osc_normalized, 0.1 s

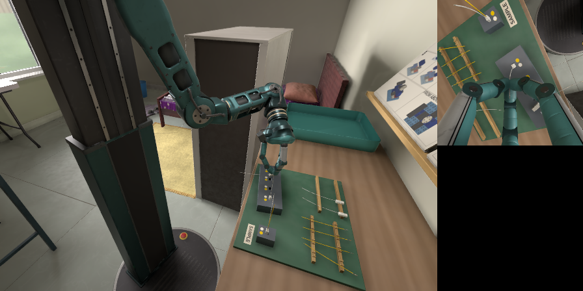R 348 241 150, 18 -29 -94, -71 62 -32, 0, tips 0 -8 152, 5 3 151, -6 3 152. Base. Camera 485 -271 572, -47 68 -55, 82 58 2

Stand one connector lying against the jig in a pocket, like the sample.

[0.000, 0.002, 0.001, 0.000, 0.000, 0.000, 0.99, 0.000, -0.031, 0.011, 0.025, 0.022, 0.013, -0.025, 0.025, 0.016, 0.000, 0.000, 0.000]
